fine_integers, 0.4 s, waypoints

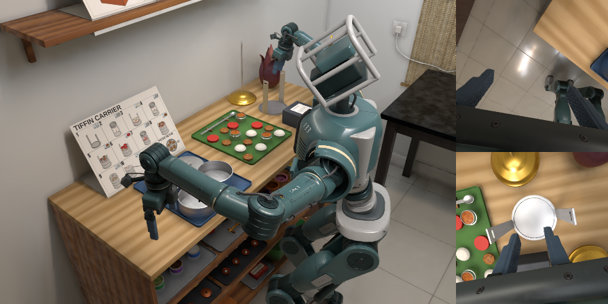R 367 -667 213, 25 -10 -96, -37 -93 0, 36. L 443 451 242, 1 1 -100, 0 -100 -1, 110. Base. Camera -2 1194 1050, 26 -78 -57, -95 -30 -3
36685,-66706,21309,30080,-5824,4077,3638,44256,45083,24159,-31356,0,-111,11000,0,0,0

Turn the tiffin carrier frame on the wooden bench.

40874,-60056,21083,30154,-5606,3935,3638,44249,45098,24185,-31357,1,-112,11000,-2,-1,0
